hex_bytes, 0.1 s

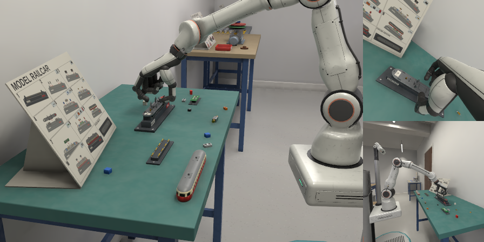R -94 425 1381, 0 100 0, -97 0 24, 27, tips 23 33 155, 23 100 156, 9 62 105, -14 56 92, -30 57 83. Base. Camera 485, 0 34 94, 100 0 0

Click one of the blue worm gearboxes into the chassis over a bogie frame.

8F37F975A7FC80381FD8080D83F8008077CC8008008008008008008008077F280D800800800
